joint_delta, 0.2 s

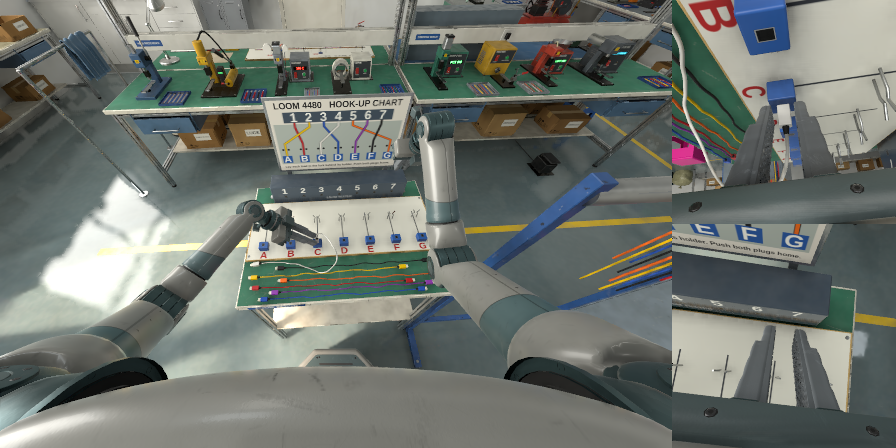R joints 39 7 -8 96 10 -103 6, 759 -231 1062, 50 3 -87, 6 -100 0, 19. L joints 25 27 -35 86 74 -70 117, 580 88 857, 5 -70 -71, 100 7 0, 23. Torso joints 879. Base. Head 0 54. Camera 129 0 1594, 58 0 -82, 0 -100 0

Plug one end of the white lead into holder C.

L500500500500500500500505 B500500500 E500500
